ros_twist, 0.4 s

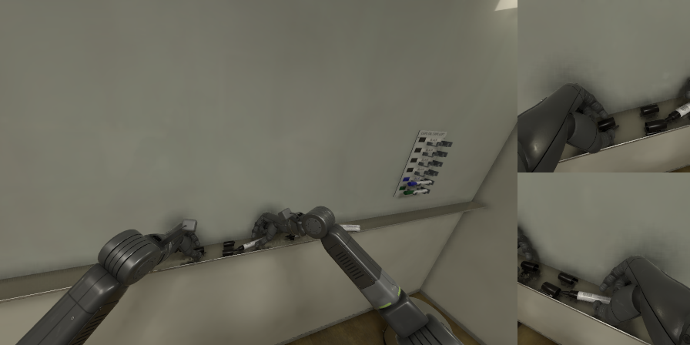R 658 -181 827, 10 54 -84, 98 10 18, 7, tips 15 31 124, 16 63 125, 6 43 73, -10 40 66, -21 39 59. L 653 3 830, 20 -51 -84, -98 -10 -17, 11, tips 15 -28 124, 15 -65 125, 6 -43 74, -10 -40 66, -22 -39 60. Base. Head -17 6. Camera 225 -28 1232, 89 -29 -35, -28 -96 8

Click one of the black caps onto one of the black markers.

right_twist: {linear: {x: -0.008, y: 0.003, z: -0.024}, angular: {x: -0.02, y: 0.29, z: 0.00}}
right_gripper: {position: 0.010}
right_thumb: {thumb_x: -0.003, thumb_y: -0.006, thumb_z: 0.003}
right_index: {index_x: -0.002, index_y: 0.006, index_z: 0.003}
right_middle: {middle_x: -0.001, middle_y: 0.001, middle_z: 0.003}
right_ring: {ring_x: 0.000, ring_y: 0.000, ring_z: 0.000}
right_little: {little_x: 0.000, little_y: -0.001, little_z: 0.002}
left_twist: {linear: {x: -0.008, y: 0.000, z: -0.013}, angular: {x: -0.02, y: 0.14, z: 0.01}}
left_gripper: {position: 0.011}
left_thumb: {thumb_x: 0.000, thumb_y: 0.000, thumb_z: 0.000}
left_index: {index_x: 0.000, index_y: 0.000, index_z: 0.000}
left_middle: {middle_x: 0.000, middle_y: 0.000, middle_z: 0.000}
left_ring: {ring_x: 0.000, ring_y: 0.000, ring_z: 0.000}
left_little: {little_x: 0.000, little_y: 0.000, little_z: 0.000}
cmd_vel: {linear: {x: 0.000, y: 0.000}, angular: {z: 0.000}}
head: {pan: 0.00, tilt: 0.00}
